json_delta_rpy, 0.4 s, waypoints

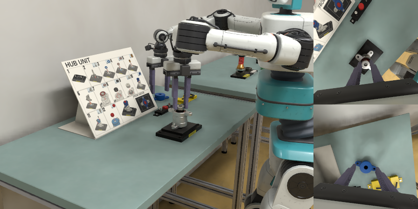R 580 -302 49, 0 0 -100, -63 -77 0, 76. L 408 79 108, 0 0 -100, -87 -49 0, 31. Base. Camera 182 1353 531, 23 -92 -31, -97 -25 2

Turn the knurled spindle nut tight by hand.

{"right": {"position": {"x": -0.2, "y": -0.2, "z": 0.0}}, "left": {"position": {"x": 0.0, "y": 0.0, "z": 0.1}, "rotation": {"roll": -0.1, "pitch": 0.0, "yaw": 37.0}, "grip": 0.36}, "base": {"forward": -0.1, "left": 0.0, "turn_left": 0.0}}
